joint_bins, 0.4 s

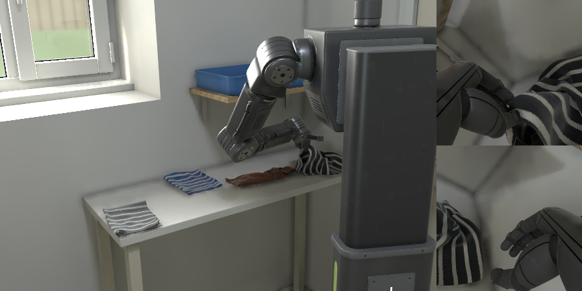R joints 10 25 -30 118 -11 -72 47, 514 -164 952, 31 -4 -95, 94 -14 31, 24, tips 13 21 105, 18 58 106, 3 58 105, -11 58 102, -23 60 92. L joints 31 20 -60 90 -7 -40 51, 565 -16 901, 39 -18 -90, -82 37 -43, 0, tips 13 -37 102, 17 -49 105, 3 -48 105, -11 -43 102, -23 -44 92. Torso joints 825. Base. Camera -1059 481 1420, 95 -10 -29, -11 -99 -3

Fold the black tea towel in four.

122 132 129 127 121 139 132 76 128 128 128 128 128 128 128 128 128 128 128 128 128 128 128 120 129 133 143 114 122 132 1 128 128 128 128 128 128 128 128 128 128 128 128 128 128 128 128 128 128 128
